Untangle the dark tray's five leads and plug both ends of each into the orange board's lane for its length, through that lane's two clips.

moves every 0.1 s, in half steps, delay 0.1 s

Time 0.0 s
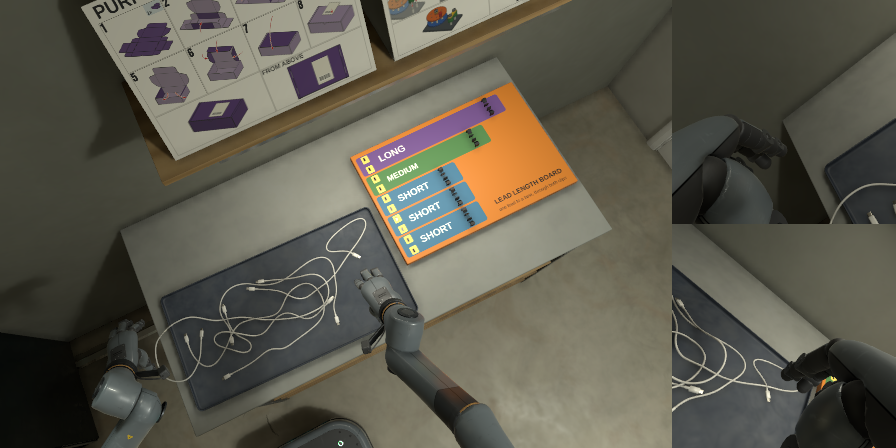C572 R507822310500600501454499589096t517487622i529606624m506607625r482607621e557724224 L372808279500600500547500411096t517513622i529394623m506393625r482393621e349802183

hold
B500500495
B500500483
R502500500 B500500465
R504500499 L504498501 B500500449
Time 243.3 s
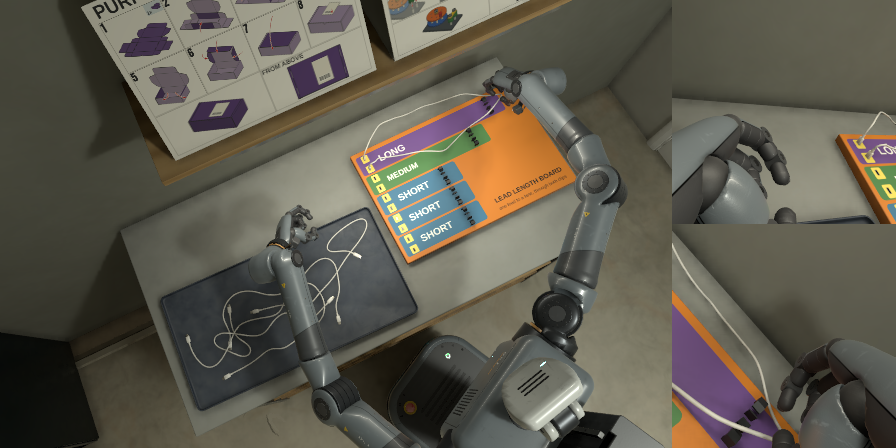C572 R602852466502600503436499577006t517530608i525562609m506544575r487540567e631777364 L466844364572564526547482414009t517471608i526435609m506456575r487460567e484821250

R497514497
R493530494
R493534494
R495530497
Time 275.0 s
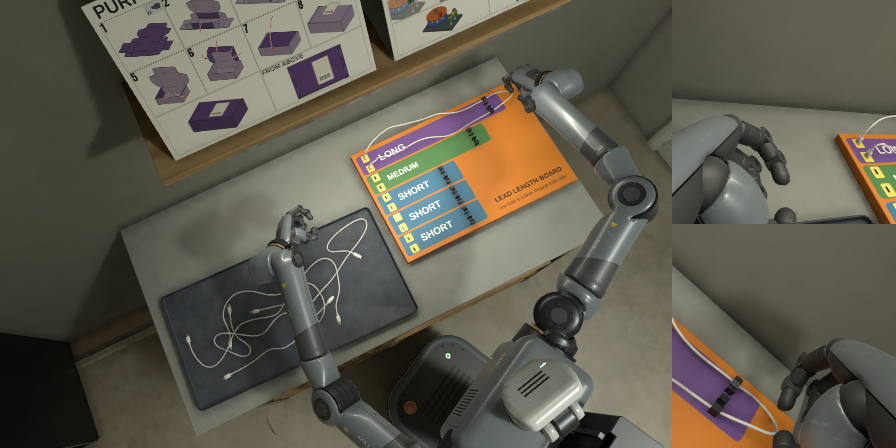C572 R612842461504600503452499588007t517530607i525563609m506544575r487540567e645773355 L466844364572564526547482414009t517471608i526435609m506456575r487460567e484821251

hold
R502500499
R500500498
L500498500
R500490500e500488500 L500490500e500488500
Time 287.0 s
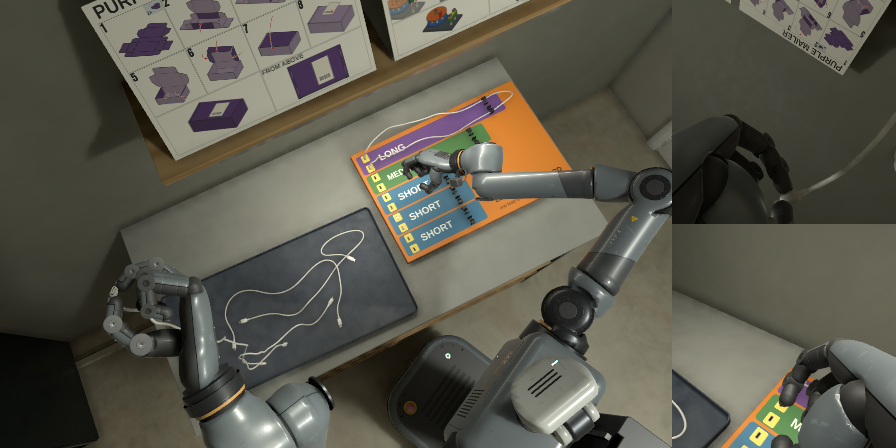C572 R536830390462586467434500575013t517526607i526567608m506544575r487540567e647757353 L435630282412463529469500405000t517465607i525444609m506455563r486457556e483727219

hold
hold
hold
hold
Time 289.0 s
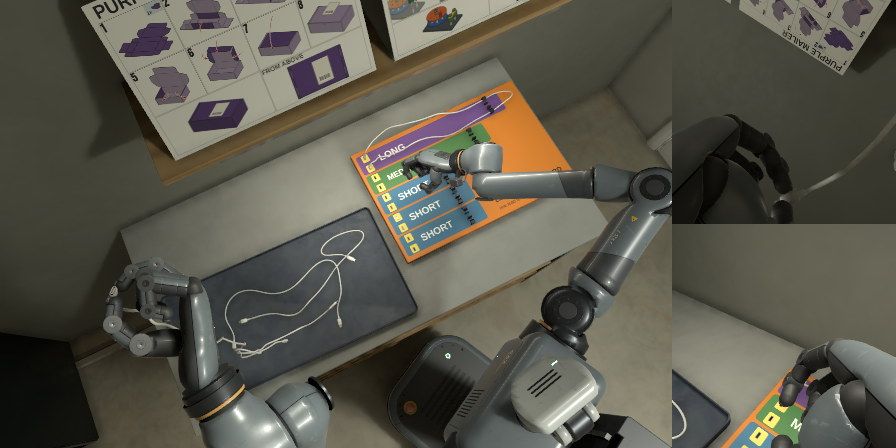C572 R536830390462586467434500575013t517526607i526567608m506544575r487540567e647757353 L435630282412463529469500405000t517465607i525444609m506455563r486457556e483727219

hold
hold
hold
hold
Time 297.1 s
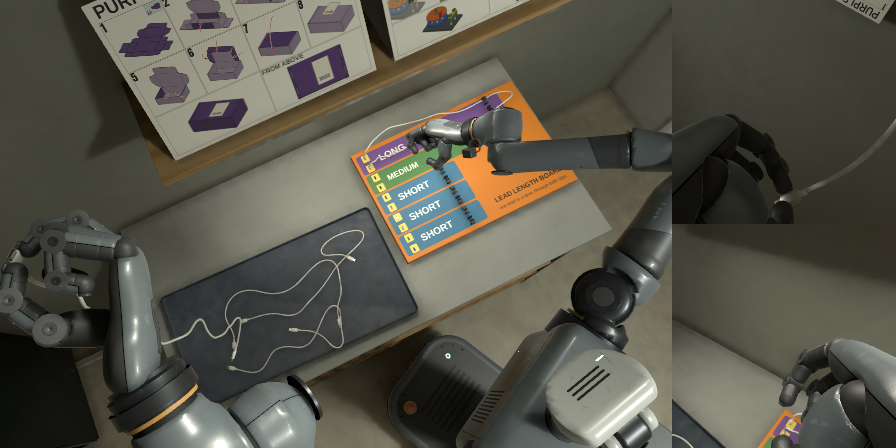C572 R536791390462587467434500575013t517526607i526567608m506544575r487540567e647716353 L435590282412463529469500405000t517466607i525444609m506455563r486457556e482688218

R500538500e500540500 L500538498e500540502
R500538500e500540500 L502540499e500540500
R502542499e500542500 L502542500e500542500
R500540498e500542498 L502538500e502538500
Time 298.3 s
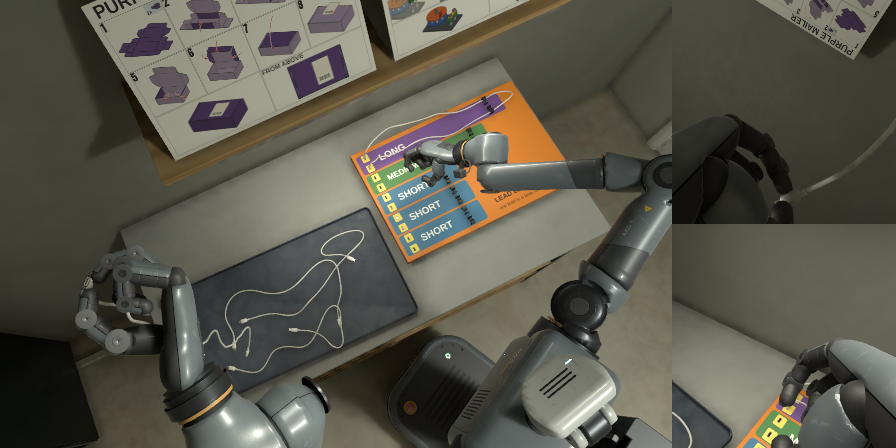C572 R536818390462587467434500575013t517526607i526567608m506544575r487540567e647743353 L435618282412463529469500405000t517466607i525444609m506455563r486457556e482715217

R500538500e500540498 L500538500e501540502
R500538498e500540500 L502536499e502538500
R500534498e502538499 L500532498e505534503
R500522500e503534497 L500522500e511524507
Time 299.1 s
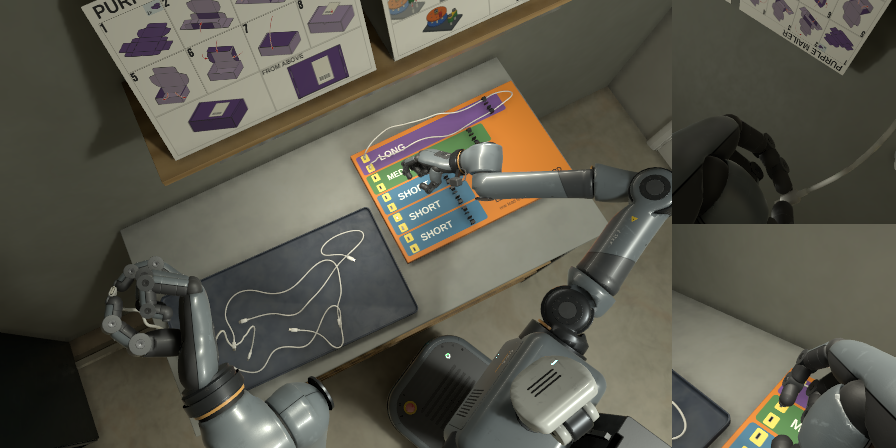C572 R536830390462586467434500575013t517526607i526567608m506544575r487540567e648757353 L435629282412463529469500405000t517466607i525444609m506455563r486457556e484727218

R500502500
hold
hold
L502500500
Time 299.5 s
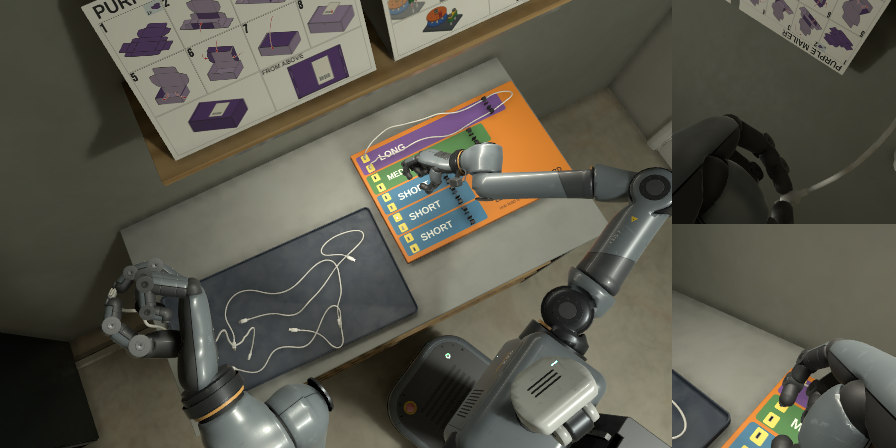C572 R536830390462586467434500575013t517526607i526567608m506544575r487540567e647757353 L435629282412463529469500405000t517466607i525444609m506455563r486457556e484727218

hold
hold
hold
hold
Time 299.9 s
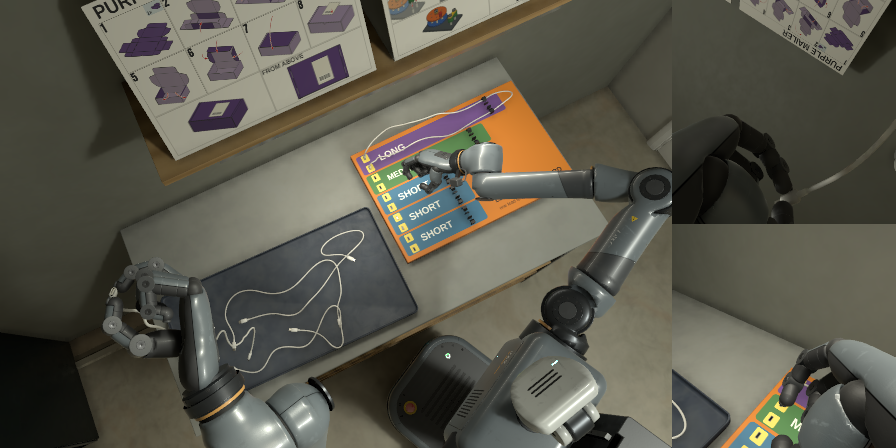C572 R536830390462586467434500575013t517526607i526567608m506544575r487540567e647757353 L435629282412463529469500405000t517466607i525444609m506455563r486457556e484727218

Le503494480
Le508488465
L500500498e511486463
Le512486468
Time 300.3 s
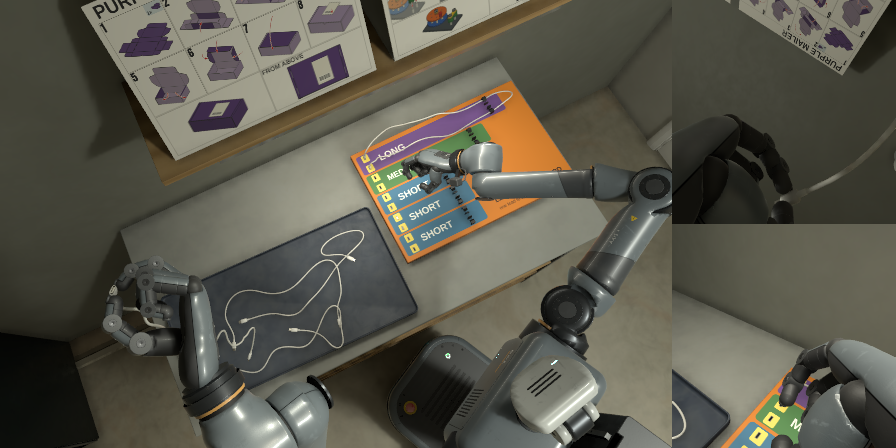C572 R536830390462586467434500575013t517526607i526567608m506544575r487540567e647757353 L435629282412463529469500405000t517466607i525444609m506455563r486457556e484726215

Le512486468
L500502502e515486471
Le517486473
L487506503499498498500
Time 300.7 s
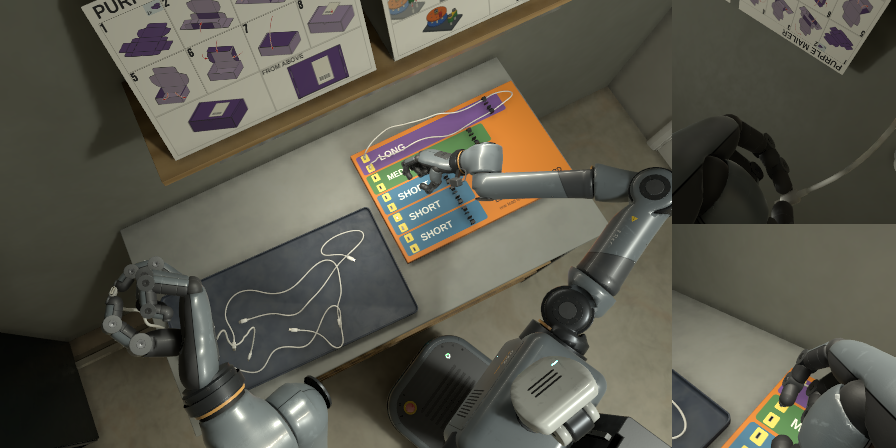C572 R536830390462586467434500575013t517526607i526567608m506544575r487540567e647757353 L435629282412463529469500405000t517466607i525444609m506455563r486457556e487723208

L471516512499494496500e503496505
R500500500 L456524522497492493500e499498514
L453526526498490491500e498500524
L453526526500490492500e497502528
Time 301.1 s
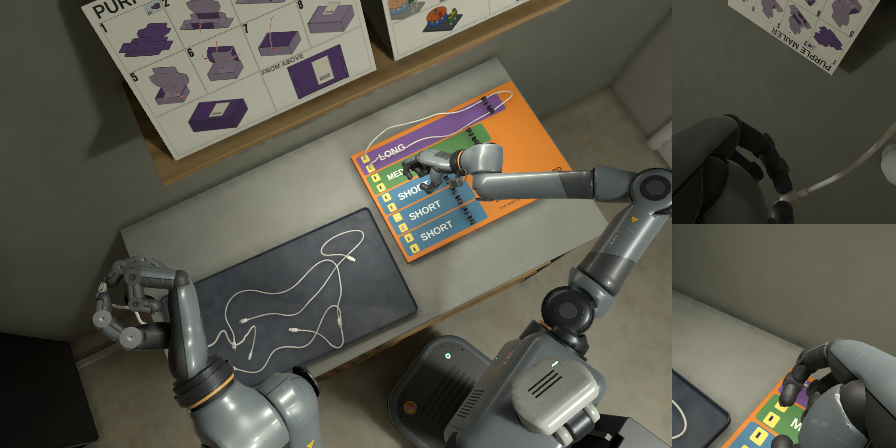C572 R536830390462586467434500575013t517526607i526567608m506544575r487540567e647757353 L430632284410466526473500404000t517466607i525444609m506455563r486457556e488721208

L453524524499490494500e499502531
L454522522499490494500
L454524522498490491500
L454524522498490491500
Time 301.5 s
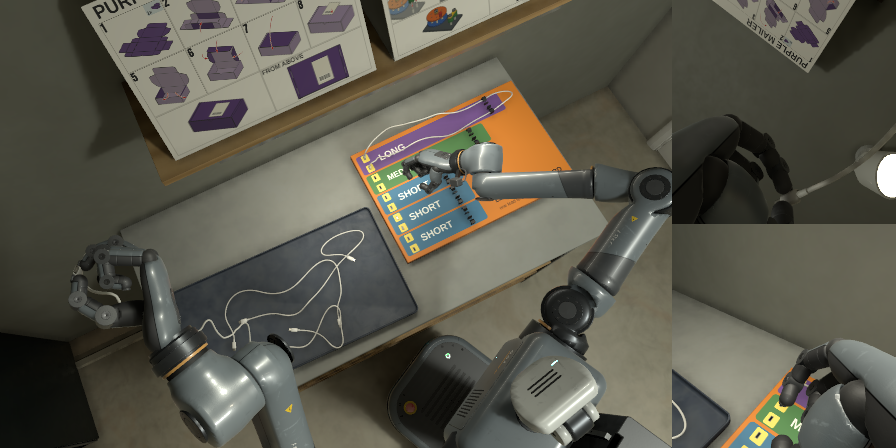C572 R536830390462586467434500575013t517526607i526567608m506544575r487540567e648757353 L419638290406472519480501402000t517466607i525444609m506455563r486457556e488721215

L455524524499490494500
L455526524499490494500
L454526522498490491500
L461522517497492493500
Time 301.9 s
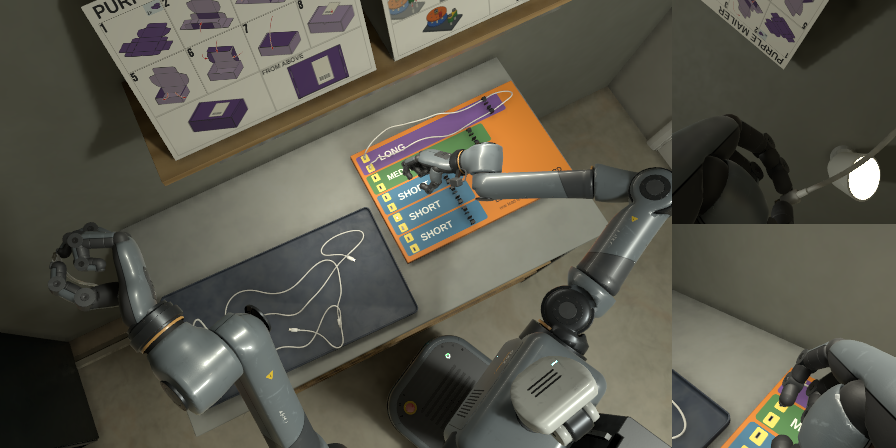C572 R536830390462587467434500575013t517526607i526567608m506544575r487540567e648757353 L410643294404477513487501401000t517466607i525444609m506455563r486457556e490721225

L474520514499494496500
L480522514499494496500e518496529
L479526509499494494500e517492516
L476532505500496492500e495498485
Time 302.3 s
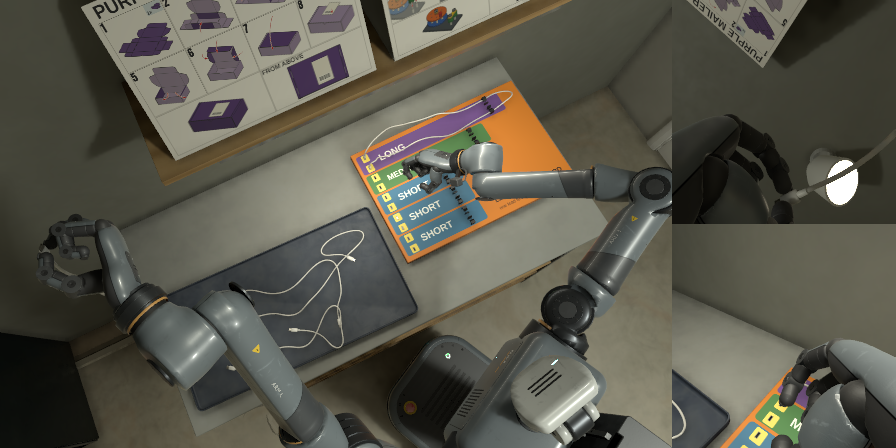C572 R536830390462586467434500575013t517526607i526567608m506544575r487540567e648757353 L402650299402482507493499400000t517466607i525444609m506455563r486457556e495720235

L478546507500498492500e470508454
L481560504500500492500
L487566501500500490500
L499564504498500489500
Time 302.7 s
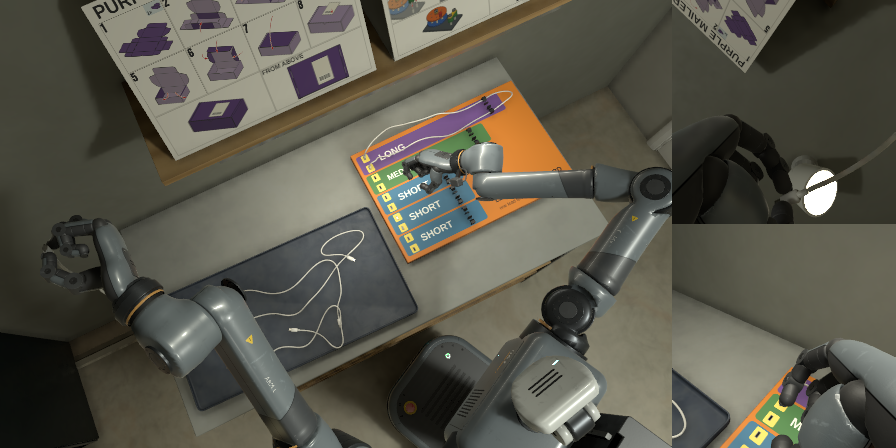C572 R536830390462586467434500575013t517526607i526567608m506544575r487540567e647757353 L397659300401488505495500400000t517466607i525444609m506455563r486457556e491721227

L512564509498500491500
L530570520500502490500t502491497i499512491
L543582527499502487500
L550590530497500485500
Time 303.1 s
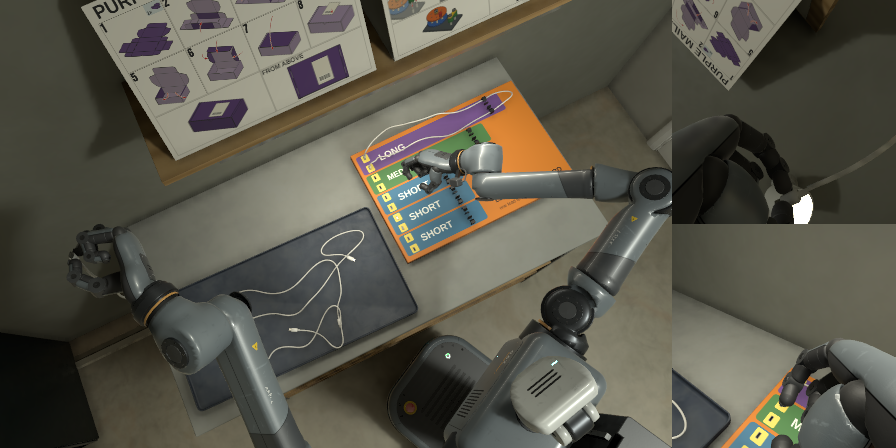C572 R536830390462586467434500575013t517526607i526567608m506544575r487540567e647757353 L400674302400495505495500400000t517466607i525444609m506455563r486457556e485725214

L556592532500500484500t503488494i499509494e494510466
L560594535500502484500t502488493i500503503e496508472
L562592535499502485500t502488493
L560594535498500483500
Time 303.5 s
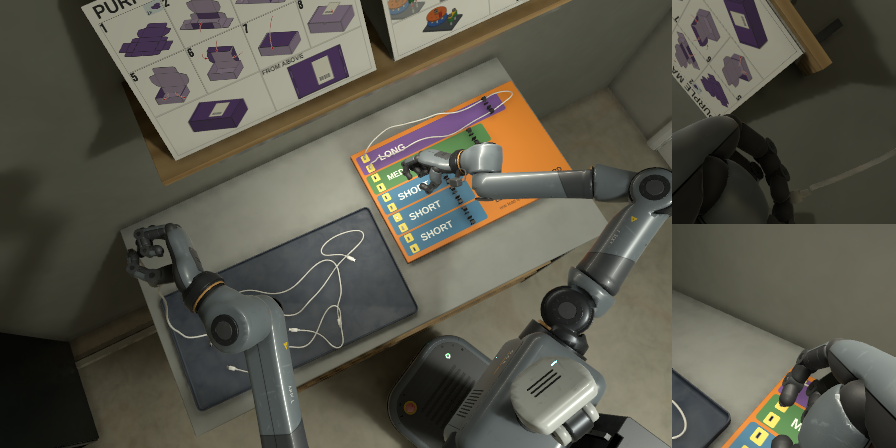C572 R536830390462586467434500575013t517526607i526567608m506544575r487540567e647757353 L412694309400506506494500400000t517464609i524455600m506455563r486457556e483728206

L558592534498500481500t504487493i500503502
L555590536499498477500i499504500
L534556522500498484500t505487493
L513518507t505486492i500505499e503494503
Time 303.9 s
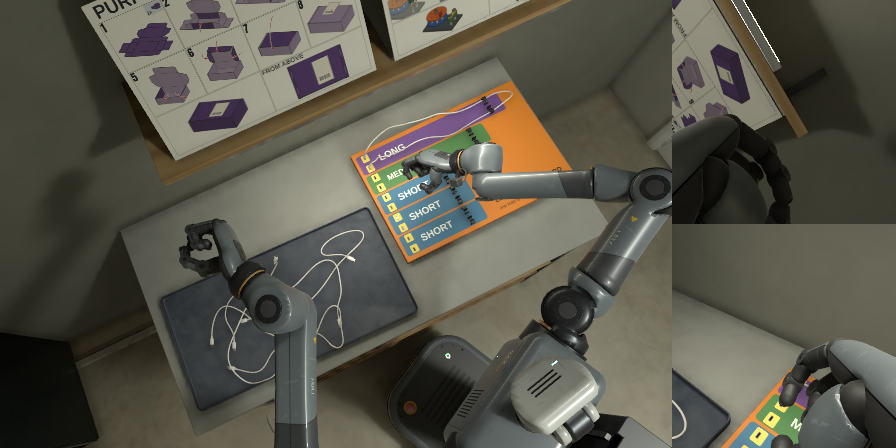C572 R536830390462587467434500575013t517526607i526567608m506544575r487540567e648757353 L424715317402520505495500400000t514463609i524454604m506455563r486457556e481730206

hold
Lt505489495i500502501
Lt504496499i500497503
Lt504499500i500496503m500501504r500501503
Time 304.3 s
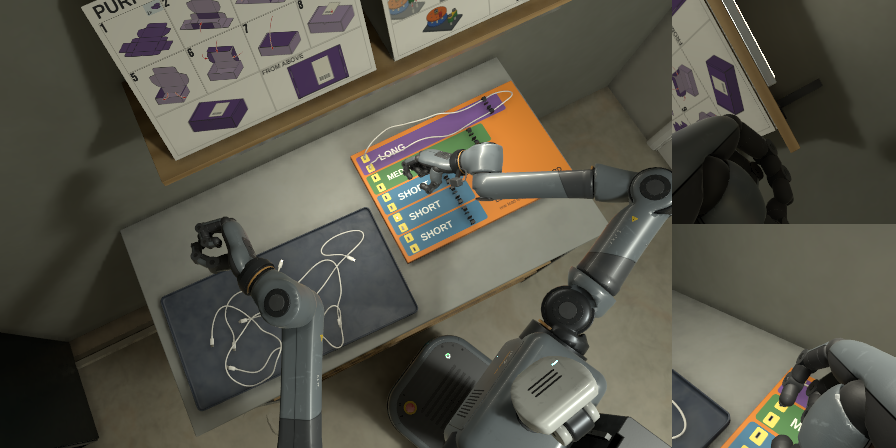C572 R536830390462586467434500575013t517526607i526567608m506544575r487540567e648757353 L426718318403522505495500400000t513460607i524454605m506455563r486457556e481730206

Lt504500500i500496503m500501507r500502506
Lt503499499m500501508r500502507
Lt503498498i500501500
Lt502497498i500501499m500500502r500500502
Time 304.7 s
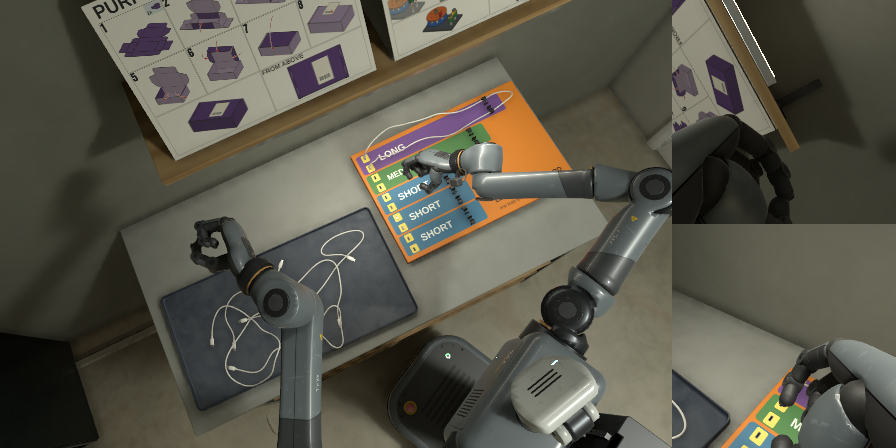C572 R536830390462586467434500575013t517526607i526567608m506544575r487540567e647757353 L426718318403522505495500400000t515460608i524450608m506456568r487459560e481730206

Lm500500499r500500499
hold
L497514495501494496500t502499499i500499500r500500499
L493538484505486489500t501504500i500493501m500500502r500500502
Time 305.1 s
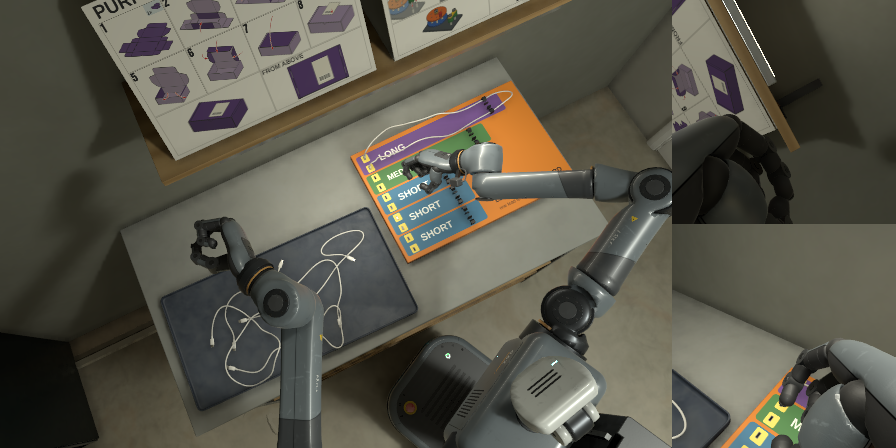C572 R536830390462586467434500575013t517526607i526567608m506544575r487540567e647757353 L426718317403523504496500400000t515460608i524450608m506456570r487459562e481730206

L488566474509476481500t501511500i501487501m500500504r500500504
L480590464512468476500t500513501i501486501m500500505
L477606458513462472500t501509500i501491500m500500503e489518495
L476612453514458468500e490516498
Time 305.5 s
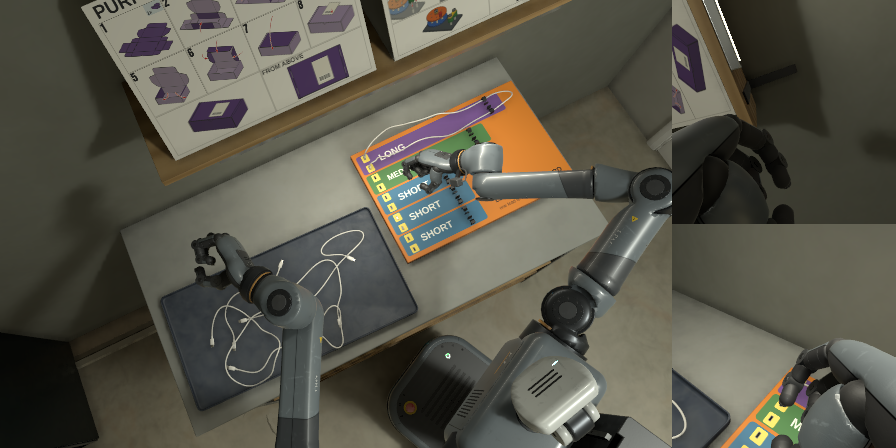C572 R536830390462586467434500575013t517526607i526567608m506544575r487540567e647757353 L423731312407535491512505401004t516468608i525439609m506456574r487459566e479733205

L474612453514456468500t501500499i500499500e487520501
L474614453514456468500i500501500e485524503
L474616453514458466500e485526503
L472618452516458467500e485526503
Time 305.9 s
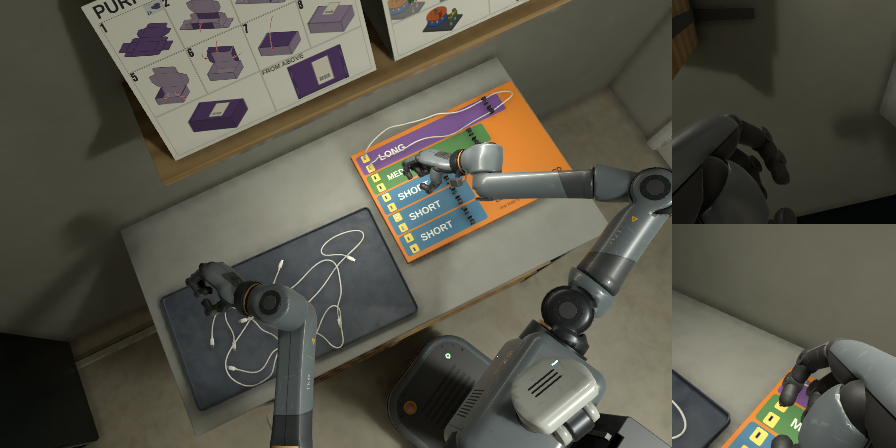C572 R536830390462586467434500575013t517526607i526567608m506544575r487540567e648757353 L418761300428560466548509413009t517472607i526435609m506456575r487459566e476737205

L470616454516456469500
L469618458514456468500
L469616466517456471500
L469610474523452481500e484534515
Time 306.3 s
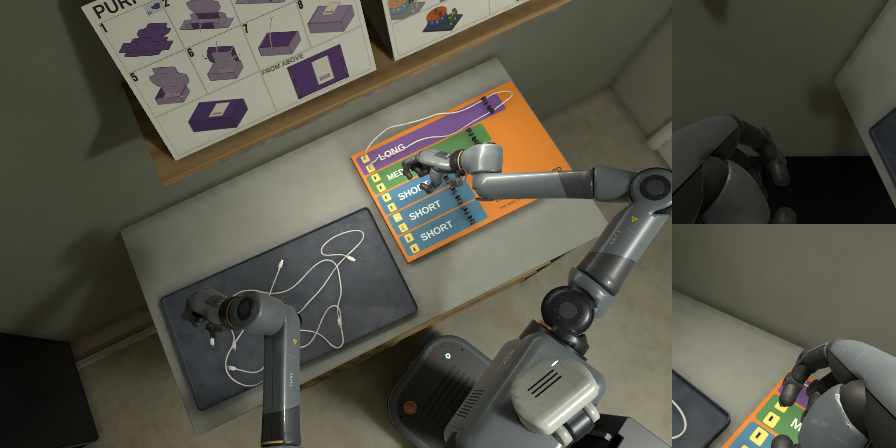C572 R536830390462586467434500575013t517526607i526567608m506544575r487540567e647757353 L412788289459579455576502435009t517471607i526436609m506456575r487459566e473744206

L468608478529448490500e486534517
L469608482530448497500
L468606486531448497500
L465606490531446497500
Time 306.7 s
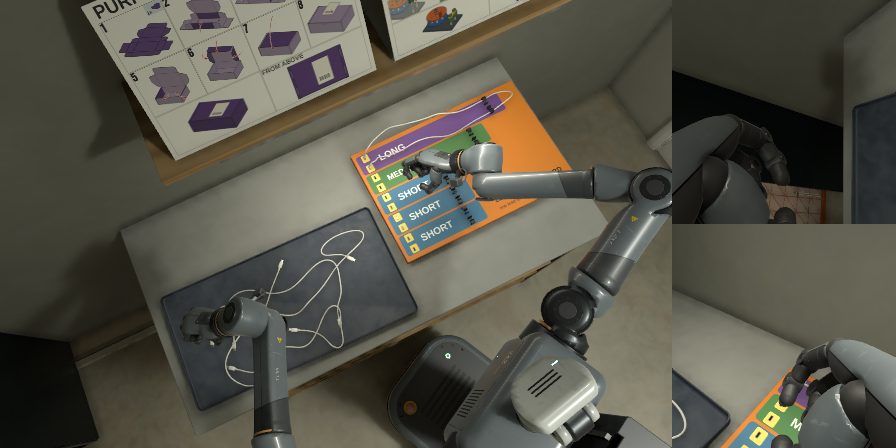C572 R536830390462586467434500575013t517526607i526567608m506544575r487540567e647757353 L406812285482591462595506469009t517471607i526436609m506456575r487459566e469753210

L465608490531446497500e489550530
L467608490531446497500
L471602491530448497500
L475596492527452498500
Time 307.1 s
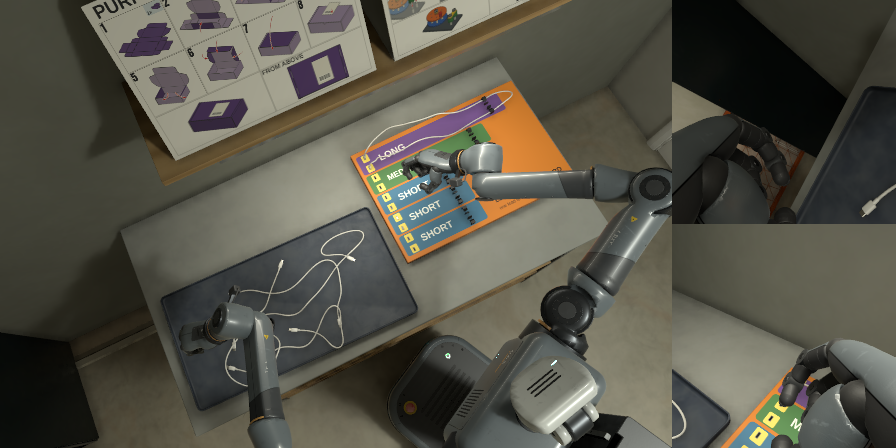C572 R536830390462587467434500575013t517526607i526567608m506544575r487540567e648757353 L399836284497598480599505512009t517471607i526436609m506456575r487459566e467765216

L481588493521464499500
L489576495510482500500
L494564499e505530515
L500554500e502524517
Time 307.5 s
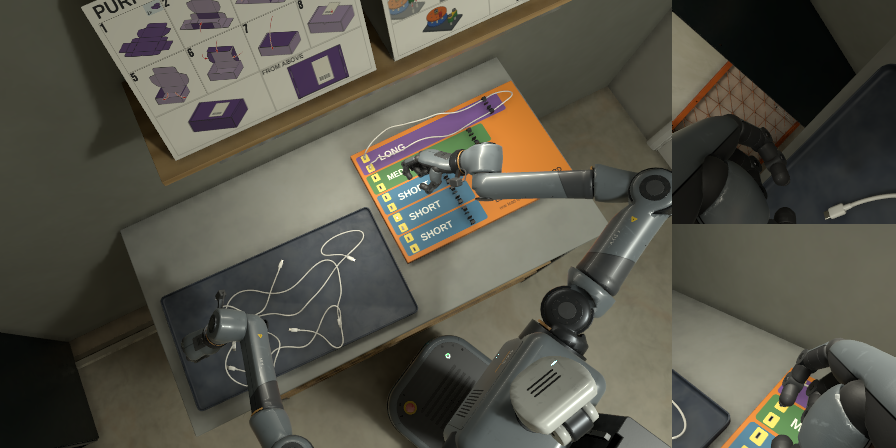C572 R536830390462587467434500575013t517526607i526567608m506544575r487540567e648757353 L395855283501600492594501534009t517471607i526436609m506456575r487459566e466777221

L502536500
L500516500
hold
hold
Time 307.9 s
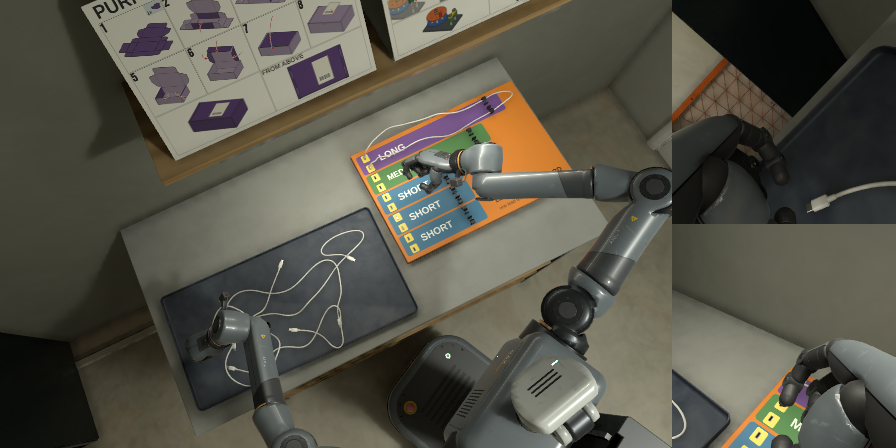C572 R536830390462587467434500575013t517526607i526567608m506544575r487540567e647756353 L395862283501600492594502533009t517471607i526436609m506456575r487459566e467781224

L495516503506500501500
L492534508512500501500
L494538509510500500500
L494532507506500501500
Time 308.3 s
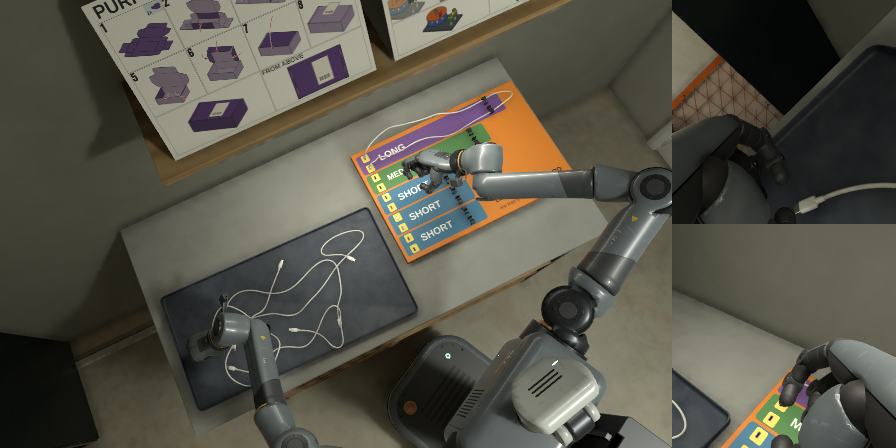C572 R536830390462586467434500575013t517526607i526567608m506544575r487540567e647756353 L394866284501600497594500534009t517471607i526436609m506456575r487459566e467783224

L497526503504500501500
L500522500
L502512500
hold
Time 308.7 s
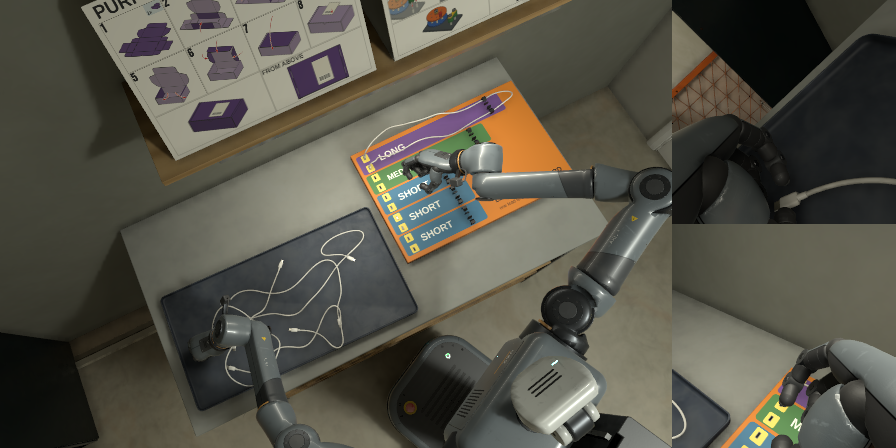C572 R536830390462586467434500575013t517526607i526567608m506544575r487540567e647756353 L394872285500600499594500534009t517471607i526436609m506456575r487459566e468787226

hold
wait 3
Lt500498500i500502500
Lt500496500i500505500
hold
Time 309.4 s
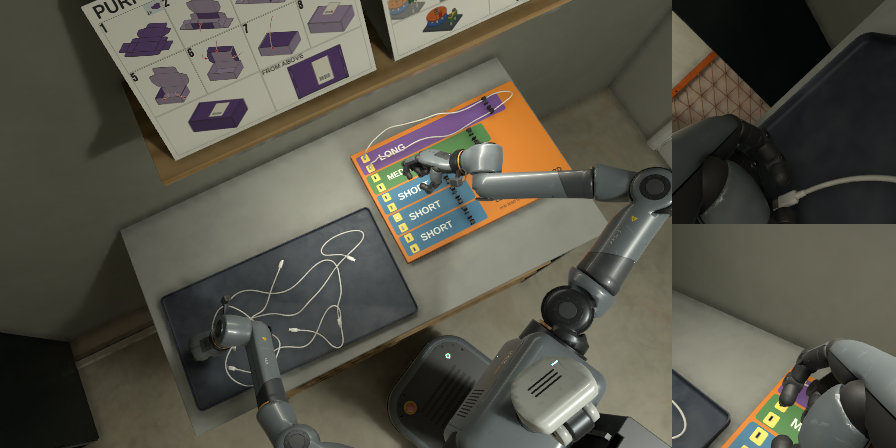C572 R536830390462586467434500575013t517526607i526567608m506544575r487540567e647756353 L394872285500600499594500534007t517471607i525437609m506456575r487459566e468788226

Li500505500
Lt500498500i500505500
Li500505500
Lt500497500i500505500
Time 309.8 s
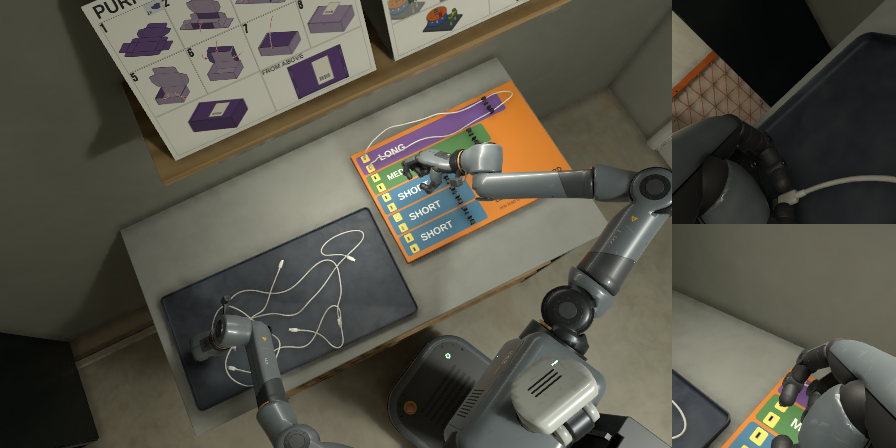C572 R536830390462586467434500575013t517526607i526567608m506544575r487540567e647756353 L394872285500600499594500534001t517467607i525443609m506456575r487459566e468788226

L500502500t500499499i500501499
Lt501495497i500504496m500500498r500500498
Lt502491495i500508494m500500497r500500497
Lt501490495i499509494
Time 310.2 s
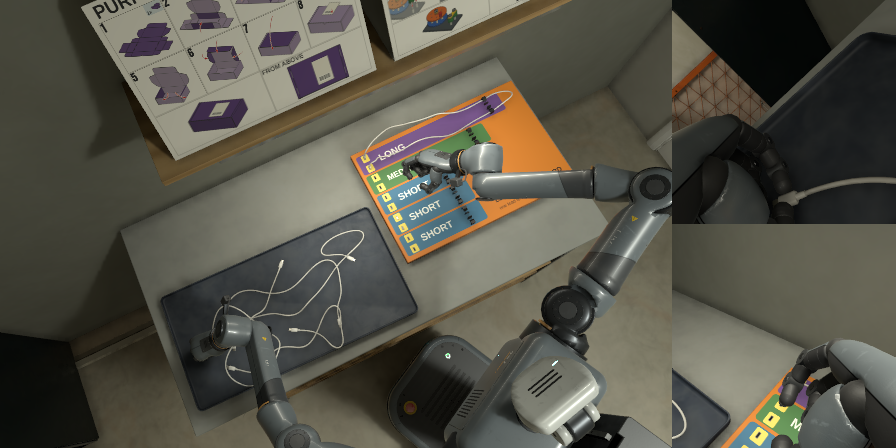C572 R536830390462586467434500575013t517526607i526567608m506544575r487540567e647756353 L394872285500600499594500534000t517467607i525444608m506456575r487459566e468788226

Lt501489496i499510495m500500497r500500497
Lm500500497r500500497
Lm500500497
Lt502490495m500500497r500500497
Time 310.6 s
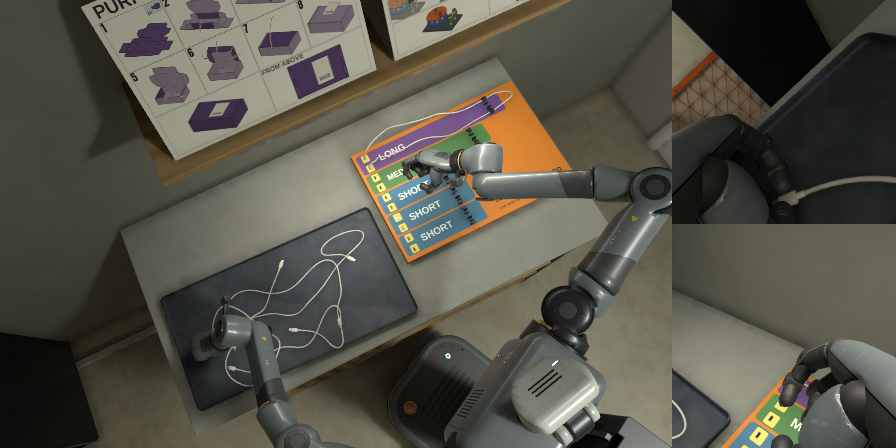C572 R536830390462586467434500575013t517526607i526567608m506544575r487540567e647756353 L394872285500600499594500534000t517466607i525444609m506456570r487459561e468788226

L500496500
L500478500m500500497r500499497
L500456500
L502442500i499511493m500500497r500499498
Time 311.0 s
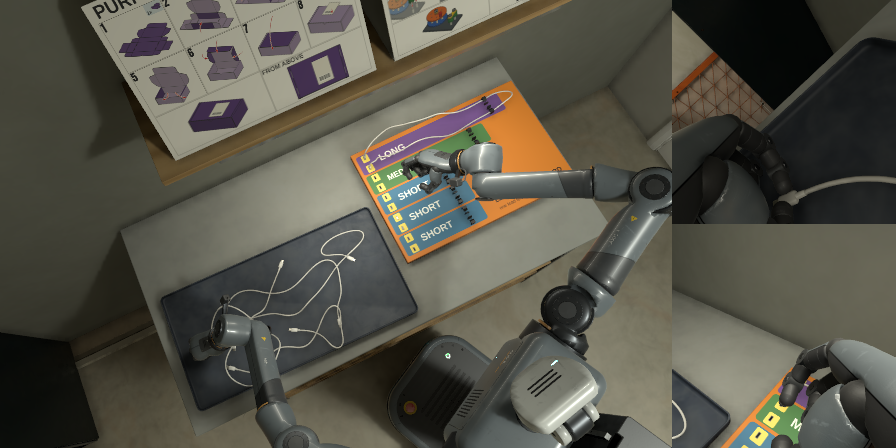C572 R536830390462586467434500575013t517526607i526567608m506544575r487540567e647756353 L394870285500600499594500534000t517466607i525445609m506456567r487459559e467787225

L504436501498504500500
L510426502489520502500
L517414506478536505500m500499498r500499499e497440477
L525404508472546506500
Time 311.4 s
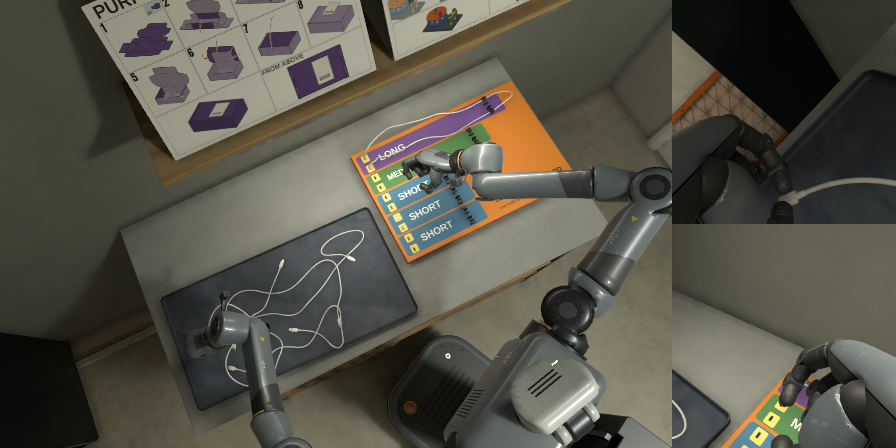C572 R536830390462586467434500575013t517526607i526567608m506544575r487540567e647756353 L395853286498600494597503524000t517466607i525445609m506456565r487458557e466779220

L529396509470550505500
L531392507468552505500
L531394507468552505500e509438471
L531394507470552505500e511440472
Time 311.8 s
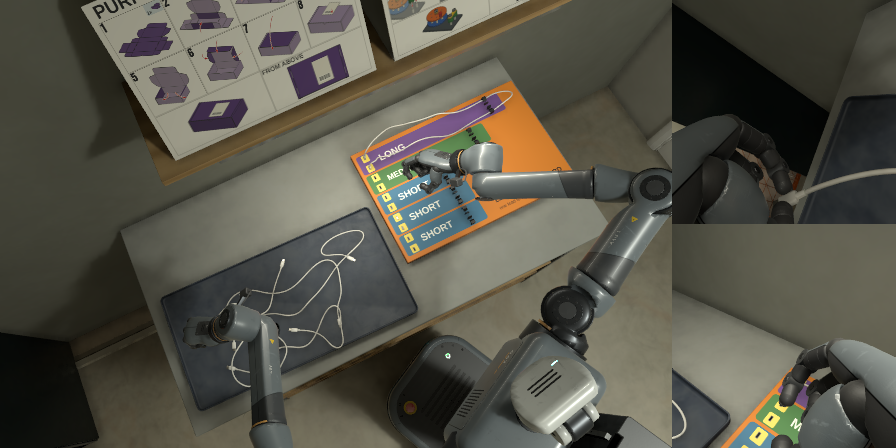C572 R536830390462586467434500575013t517526607i526567608m506544575r487540567e648757353 L402831287487596474598509484000t517466607i525445609m506455563r486457556e466765214

L531394509470552505500e513446472
L529394507468552505500e514452475
L529394507468552507500e517454473
L527390506472548512500e519456472
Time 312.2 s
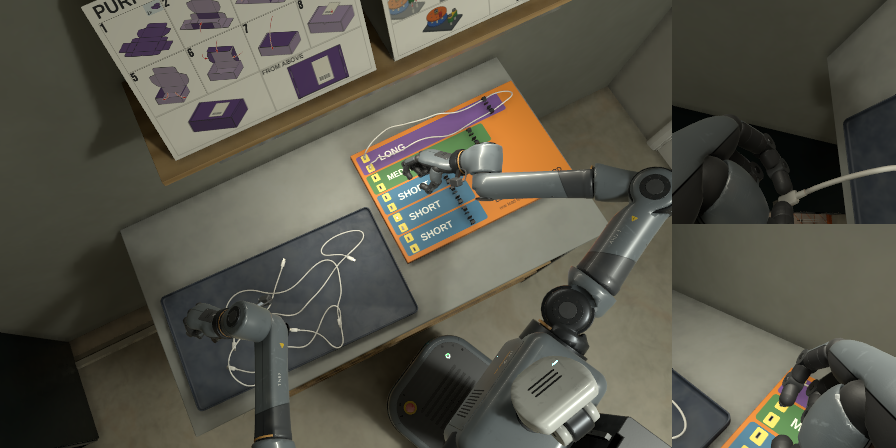C572 R536830390462586467434500575013t517526607i526567608m506544575r487540567e647756353 L408807288469587461584505445000t517466607i525445609m506455563r486457556e469753208

L526386504477544519500
L526380504481540526500
L526376504484538531500
L524376504486538532500e521472462
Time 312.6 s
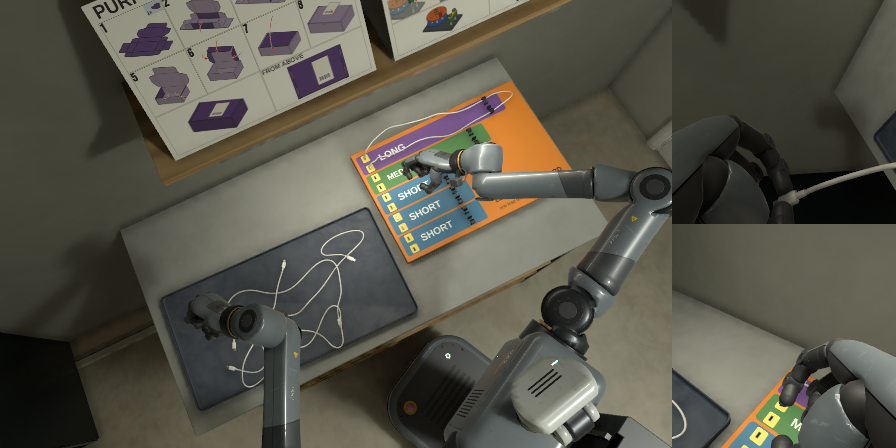C572 R536830390462586467434500575013t517526607i526567608m506544575r487540567e647757353 L412784289446574461563505423000t517466607i525445609m506455563r486457556e473745200

L520376503486538534500e523474462
L520376503486538534500e521480464
L520376503486538534500e521484464
L518376502486538534500
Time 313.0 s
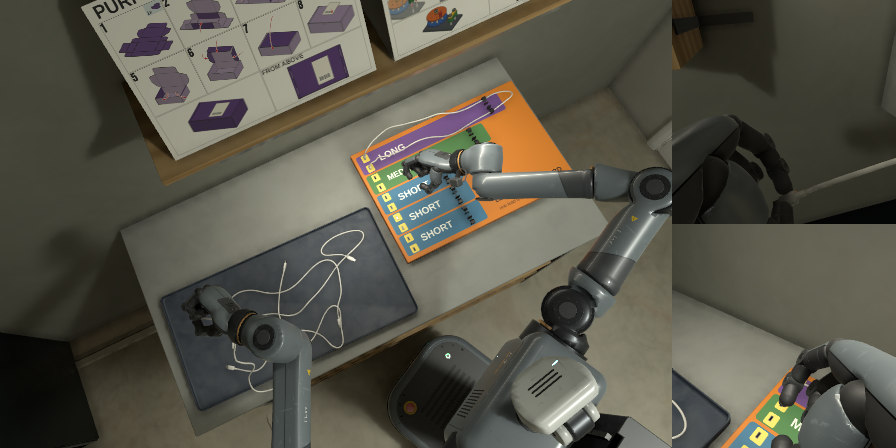C572 R536830390462586467434500575013t517526607i526567608m506544575r487540567e647756353 L417752290417550476533508406000t517466607i525445609m506455563r486457556e478740192

L516378500486538534500
L515376499488538534500
L511376498488536532500
L504380499491524529500e515480497
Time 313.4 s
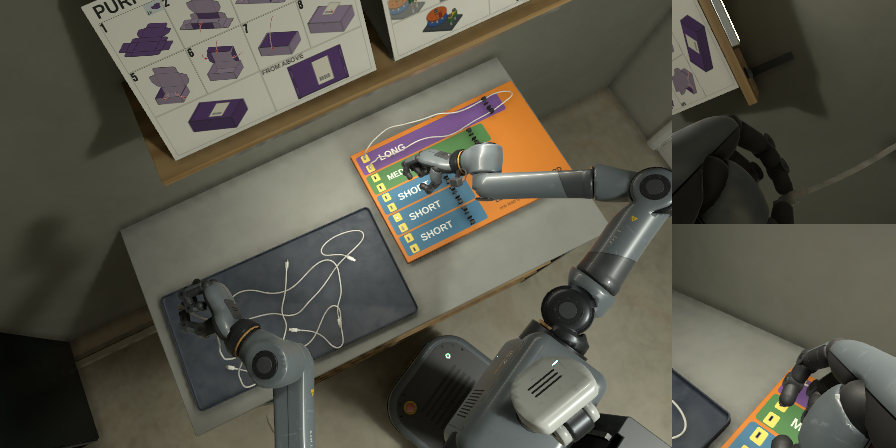C572 R536830390462586467434500575013t517526607i526567608m506544575r487540567e647756353 L420724291403526498503503400000t517466607i525445609m506455563r486457556e482738185

L500386500496510524500e511474513
L497390503499502520500e507474524
L495390503501500521500e506474528
L492392500501500521500e507474530
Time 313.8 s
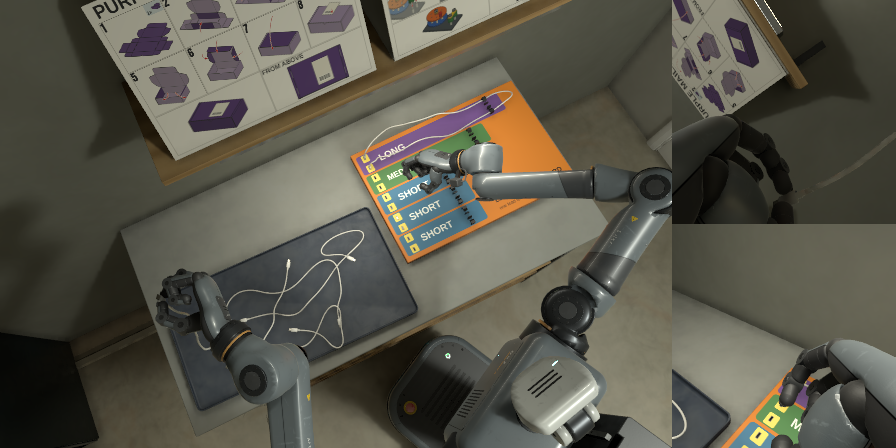C572 R536830390462587467434500575013t517526607i526567608m506544575r487540567e647756353 L419698291400508505495500400000t517466607i525445609m506455563r486457556e484733187

L492390498501500521500e508474535
L492390498501500521500e508474537
L492390498501500521500e511472542
L490390500501500521500e514472546
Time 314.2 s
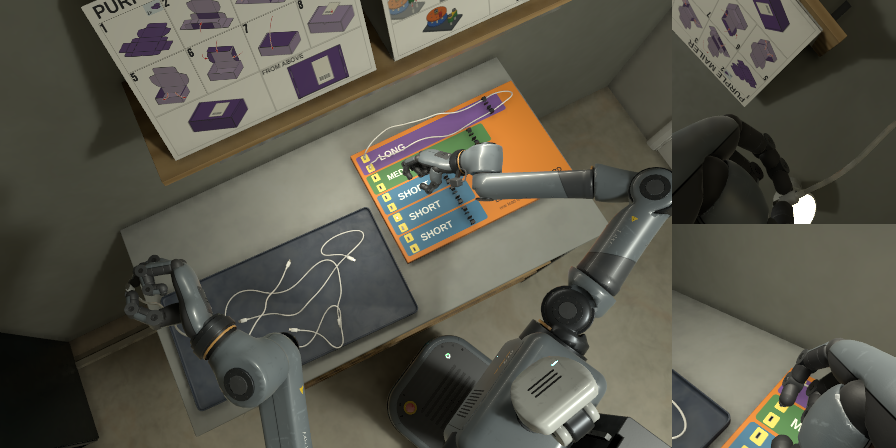C572 R536830390462587467434500575013t517526607i526567608m506544575r487540567e647756353 L418673291400493505495500400000t517466607i525445609m506455563r486457556e486727195

L490392500501500521500e517472551
L492394500501500521500e520472556
L494402499502500519500
L494420499503500515500
